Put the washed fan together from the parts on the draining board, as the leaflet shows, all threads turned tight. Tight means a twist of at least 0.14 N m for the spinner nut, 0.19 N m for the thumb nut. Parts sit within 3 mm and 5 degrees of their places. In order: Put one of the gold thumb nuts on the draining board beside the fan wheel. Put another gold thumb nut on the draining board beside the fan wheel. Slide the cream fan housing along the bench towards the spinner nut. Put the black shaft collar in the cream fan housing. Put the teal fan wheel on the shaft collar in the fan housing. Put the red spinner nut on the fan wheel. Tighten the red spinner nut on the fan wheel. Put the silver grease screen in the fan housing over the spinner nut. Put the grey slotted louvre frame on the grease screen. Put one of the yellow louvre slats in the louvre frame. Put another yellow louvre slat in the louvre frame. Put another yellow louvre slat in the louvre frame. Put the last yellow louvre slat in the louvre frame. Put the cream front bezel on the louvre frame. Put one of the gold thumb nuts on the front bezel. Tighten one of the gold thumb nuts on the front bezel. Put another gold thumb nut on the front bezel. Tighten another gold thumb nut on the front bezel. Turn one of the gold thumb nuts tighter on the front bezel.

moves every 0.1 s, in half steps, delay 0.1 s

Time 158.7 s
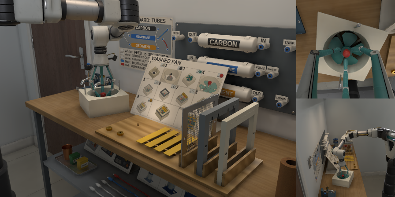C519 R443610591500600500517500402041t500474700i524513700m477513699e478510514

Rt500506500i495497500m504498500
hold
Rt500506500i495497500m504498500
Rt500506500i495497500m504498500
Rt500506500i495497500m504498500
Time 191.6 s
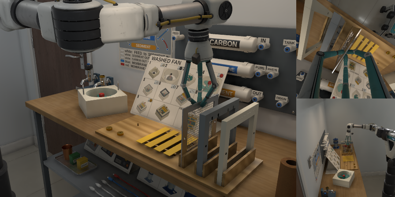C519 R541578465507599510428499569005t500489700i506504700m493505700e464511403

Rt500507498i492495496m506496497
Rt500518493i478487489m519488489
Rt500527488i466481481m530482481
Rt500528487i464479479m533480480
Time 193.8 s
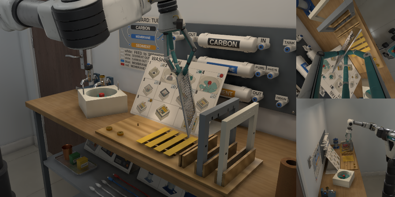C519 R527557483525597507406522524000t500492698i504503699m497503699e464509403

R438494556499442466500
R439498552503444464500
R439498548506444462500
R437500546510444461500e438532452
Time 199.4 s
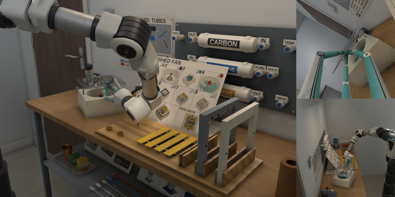C519 R453594569449492586494600506000t500492698i504503699m497503699e487524457

hold
hold
R498498498
R498500498
R498504498500500502500
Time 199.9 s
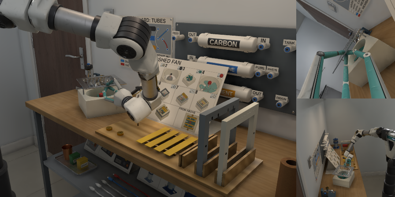C519 R453594569449492586494600506000t500492698i504503699m497503699e487525457

R496508500
R496512500
R496514500
R498514498
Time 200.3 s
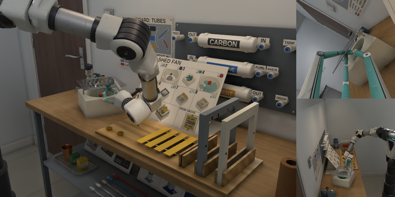C519 R453596569449492586493600506000t500492698i504503699m497503699e487526458

R498514498
R496512500498500498500
R496512500
R498510500496500496500
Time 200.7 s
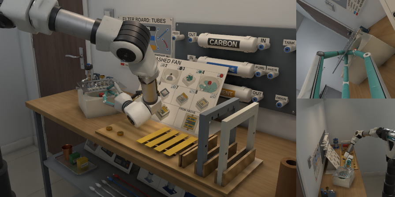C519 R453599569449492586493600505000t500492698i504503699m497503699e486527459

R498508500494500495500
R498504500494500495500
R496500498494500497500
R496500498494500497500
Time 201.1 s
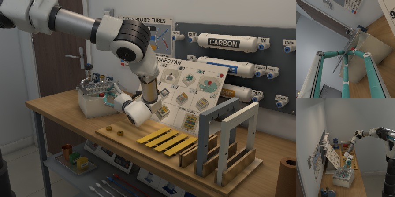C519 R453601569449496586496600502000t500492698i504503699m497503699e486527459

R496498498494500497500
R496498500494500495500
hold
R498498500498500498500
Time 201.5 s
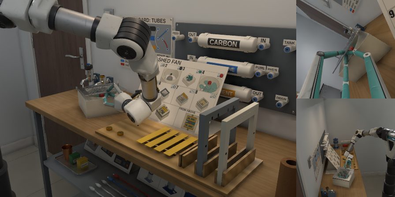C519 R453602569449500586498600498000t500492698i504503699m497503699e487525458

hold
hold
hold
R496496500500500500500t500520491i473484485m525485486
Rt500507497i491494496m509495496
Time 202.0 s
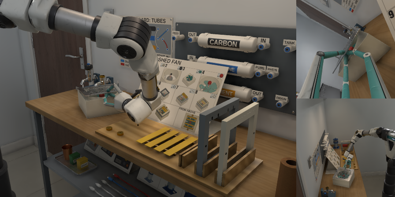C519 R453602569449501586498600497000t500492698i504503699m497503699e487525458

Rt500499500i501500500m499500500
Rt500499500i501501500m499501500
Rt500499500i501501500m499501500
Rt500498500i501500500m499500500
hold
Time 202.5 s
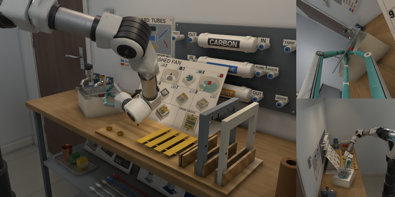C519 R453602569449501586498600497006t500488699i506505700m494505699e487525458

hold
Rt500501499i501500499
Rt500503499m499500499
Rt500503500
R498498498
Ri500499500
R499500494m500499500
R501500492
R503502490
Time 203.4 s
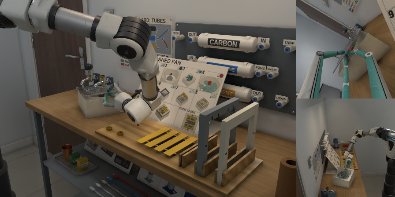C519 R453602569449501586498600497006t500490698i507506699m493506698e487525458

R503502488i499498500m500498500
R503502488
R503504488
R505504488
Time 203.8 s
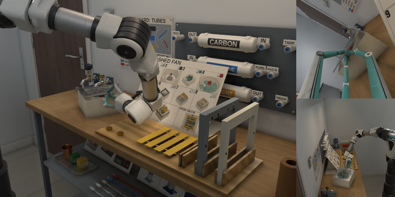C519 R454603567449501586498600497005t500490699i507505699m493506699e487525457

R505504488t500502499m501498500
R505504486i500498500
R506504482
R506502482t500499500m500501500
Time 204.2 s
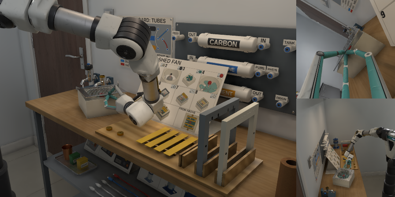C519 R456604565449501586498600497003t500492698i507505699m494504699e487525457

R506500482i499500500
R503500488t500498501i503502500m497502500
R501498492t500498501m496502500
Rt500498501
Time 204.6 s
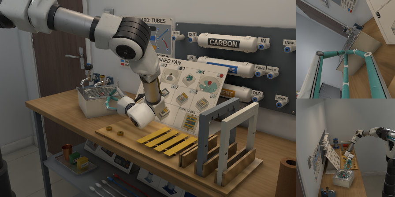C519 R457605563449501586498600497005t500491698i507504699m493505699e486525456

Rt500498501i502501500m498500501
hold
R498498500
R502494496
R507488489498502500500
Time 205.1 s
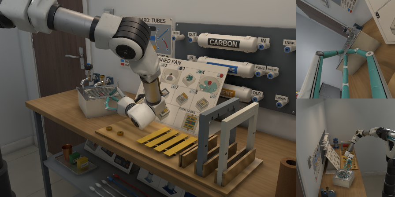C519 R457605562449501586498600497012t500488699i511506699m489506700e486525456

R527478472490508499500t500494500i505503500m495503500
R551466453478520500500t500489500i509505500m490506500
R581456435466534501500t500485500i513507500m487508500
R604448424456548502500t500490500
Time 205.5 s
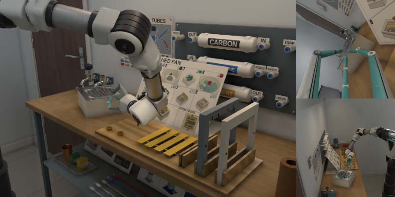C519 R464602558455508589498599490028t500479700i517510699m482510700e487520450

R618446419451558505500i505503500
R623444417451566509500
R623446417454572514500
R620448419458576516500e444404414
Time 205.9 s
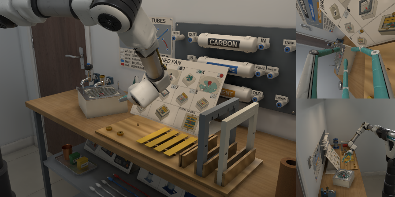C519 R486595545485533593486593465044t500472700i524514700m475514700e481502427

R616450421464578519500e450414437
R612452420472578521500
R610452420478580524500
R606454418483582527500
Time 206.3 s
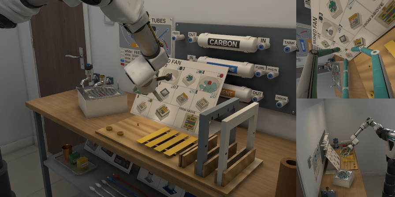C519 R508589531521551583459582460044t500472700i525514700m475515700e471487413

R603452415489582529500
R597454413493580531500e467476469
R591456410497578536500
R585458410500576538500
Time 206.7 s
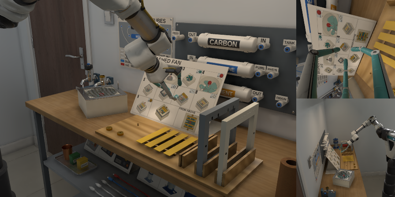C519 R528582515546563563431570481044t500472700i525514700m475515700e464482405

R575458411502572540500
R567458410504568541500
R559458407504564543500
R553458405504560545500
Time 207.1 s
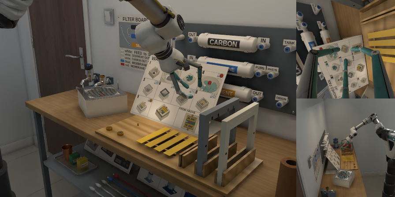C519 R540577500552572545416553511044t500472700i525514700m475515700e461474405

R548458396501558550500
R541456383499558556500
R534452375494556562500
R527452368490554563500
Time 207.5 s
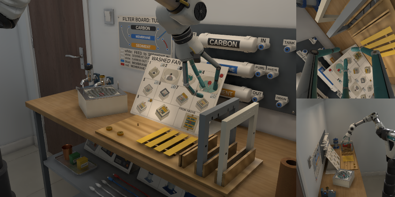C519 R550570478540588526414525545044t500472700i525514700m475515700e458470404

R520460377486546559500
R512476395485536549500
R507494424487526535500
R502508456
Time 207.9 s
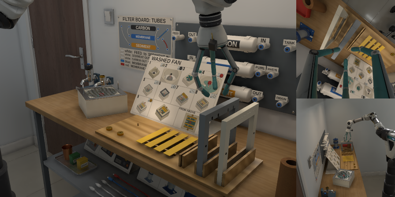C519 R552565457514598513424502565044t500472700i525514700m475515700e462470409

R500512478493508509500
hold
hold
hold
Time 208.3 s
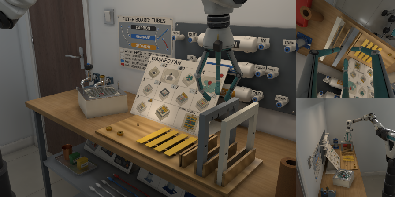C519 R552567453508599509427500569044t500472700i525514700m475515700e465471412

hold
hold
hold
R498498504
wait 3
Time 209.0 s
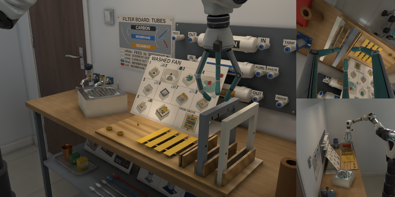C519 R552568453508599508427500569044t500472700i525514700m475515700e465471412

hold
R496506500
R496514500502500498500
R498526500
R500532500
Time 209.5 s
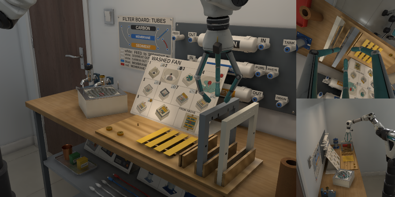C519 R552569453509599509428500569044t500472700i525514700m475515700e465472412

R500534502e516530506
R500534504e518534506
R500528504
R498520502
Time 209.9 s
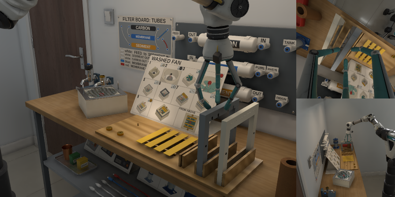C519 R553575453509599509427500569044t500472700i525514700m475515700e466474412

R498510502
hold
hold
Rt500503500i497499500m503498500
